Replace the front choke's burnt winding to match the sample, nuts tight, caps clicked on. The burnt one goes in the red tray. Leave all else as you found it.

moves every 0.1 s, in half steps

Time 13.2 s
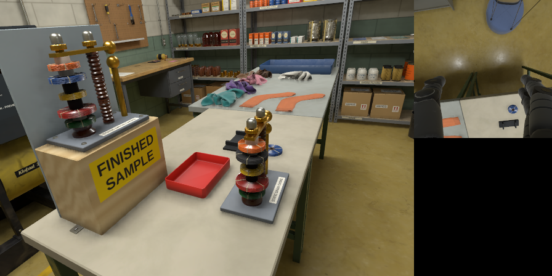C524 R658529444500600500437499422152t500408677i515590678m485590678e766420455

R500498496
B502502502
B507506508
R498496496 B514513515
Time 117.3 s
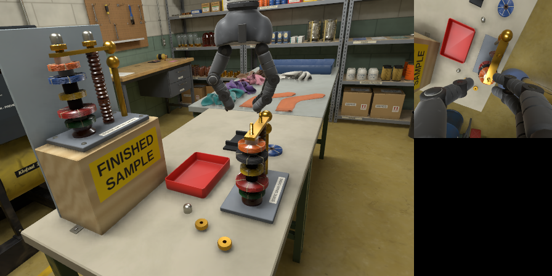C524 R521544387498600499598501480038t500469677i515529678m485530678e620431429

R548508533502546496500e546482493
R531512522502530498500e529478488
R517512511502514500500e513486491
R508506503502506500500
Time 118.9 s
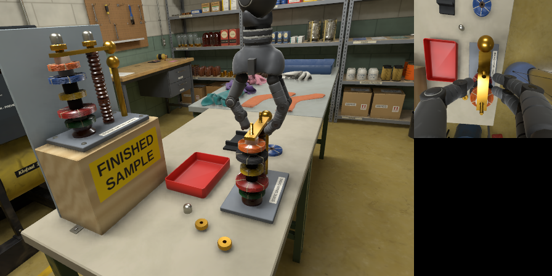C524 R529560393500600500590500456038t500469677i515529678m485530678e623433430

hold
hold
hold
Rt500506500i500495500m500495500
hold
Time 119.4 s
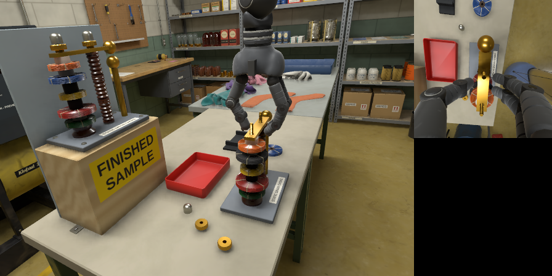C524 R529560393500600500590500456036t500470677i515528678m485529678e623433430

Rt500506500i500495500m500495500
Rt500506500i500495500m500494500
Rt500505500i500495500m500495500
Rt500505500i500495500m500495500
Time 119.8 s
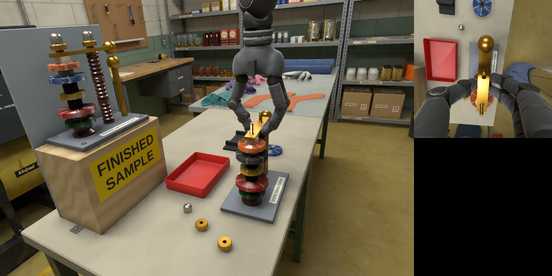C524 R529560393500600500590500456023t500477677i515523678m485523678e623433430

Rt500501500i500499500m500499500
Rt500511495i500493497m500492497
Rt500522490i500485494m500484493
Rt500529486i500478491m500477491
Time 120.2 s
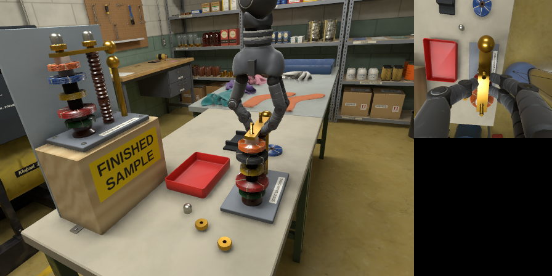C524 R529560393500600500590500456019t500480676i515521678m485521678e623433430

Rm500478491
hold
hold
R502484496
R502472496
